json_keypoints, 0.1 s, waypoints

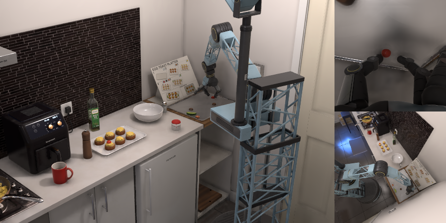R 854 -245 30, 17 -25 -95, 84 54 0, 38, tips 0 -32 176, 30 125 157, 0 29 178, -30 122 159. Camera -1778 1578 1354, 80 -43 -42, -48 -88 0
{"arm": {"points": [834.4, -214.2, 144.2, 829.9, -260.0, 29.7, 878.6, -229.1, 30.0], "thumb": [0.0, -31.6, 175.7], "index": [30.3, 124.7, 157.0], "middle": [0.0, 29.3, 177.9], "ring": [-30.3, 122.2, 159.2]}}

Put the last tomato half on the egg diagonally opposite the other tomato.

{"arm": {"points": [834.8, -214.9, 148.1, 830.1, -260.3, 33.5, 878.5, -229.7, 33.6], "thumb": [0.0, -31.2, 175.3], "index": [30.3, 124.8, 157.2], "middle": [0.0, 29.4, 177.7], "ring": [-30.3, 124.0, 157.9]}}
